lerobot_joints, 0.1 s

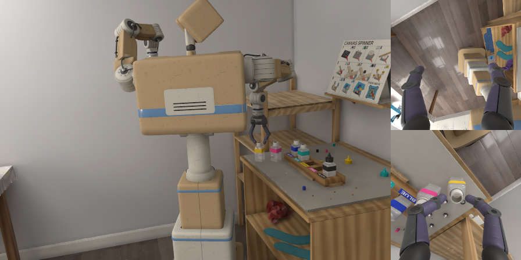R joints 84 27 -108 77 -68 -1 75, 432 -265 123, 0 0 -100, 42 91 0, 37, tips 0 -27 146, 0 27 146. L joints 138 13 -142 73 -72 54 -134, 455 281 450, 0 0 -100, 0 -100 0, 126, tips 0 75 146, 0 -74 147. Torso joints 629. Base. Camera -1441 -237 679, 96 16 -24, 15 -99 -8
{"right_j1.pos": 83.9, "right_j2.pos": 27.0, "right_j3.pos": -108.1, "right_j4.pos": 76.7, "right_j5.pos": -68.4, "right_j6.pos": -1.0, "right_j7.pos": 75.2, "right_grip.pos": 29, "right_thumb_x.pos": 0.0, "right_thumb_y.pos": -26.9, "right_thumb_z.pos": 145.6, "right_index_x.pos": 0.0, "right_index_y.pos": 26.5, "right_index_z.pos": 146.4, "left_j1.pos": 138.3, "left_j2.pos": 13.4, "left_j3.pos": -141.5, "left_j4.pos": 72.8, "left_j5.pos": -71.6, "left_j6.pos": 54.4, "left_j7.pos": -133.6, "left_grip.pos": 100, "left_thumb_x.pos": 0.0, "left_thumb_y.pos": 74.6, "left_thumb_z.pos": 146.0, "left_index_x.pos": 0.0, "left_index_y.pos": -74.0, "left_index_z.pos": 146.6, "t1.pos": 629.3, "forward.pos": 0.0, "left.pos": 0.0, "turn_left.pos": 0.0}

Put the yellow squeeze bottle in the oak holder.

{"right_j1.pos": 83.1, "right_j2.pos": 26.8, "right_j3.pos": -108.3, "right_j4.pos": 76.2, "right_j5.pos": -67.6, "right_j6.pos": -1.5, "right_j7.pos": 74.9, "right_grip.pos": 23, "right_thumb_x.pos": 0.0, "right_thumb_y.pos": -22.9, "right_thumb_z.pos": 145.6, "right_index_x.pos": 0.0, "right_index_y.pos": 22.6, "right_index_z.pos": 146.4, "left_j1.pos": 138.3, "left_j2.pos": 13.4, "left_j3.pos": -141.5, "left_j4.pos": 72.8, "left_j5.pos": -71.6, "left_j6.pos": 54.4, "left_j7.pos": -133.6, "left_grip.pos": 100, "left_thumb_x.pos": 0.0, "left_thumb_y.pos": 74.6, "left_thumb_z.pos": 146.0, "left_index_x.pos": 0.0, "left_index_y.pos": -74.0, "left_index_z.pos": 146.6, "t1.pos": 629.3, "forward.pos": -0.1, "left.pos": -0.1, "turn_left.pos": 0.0}
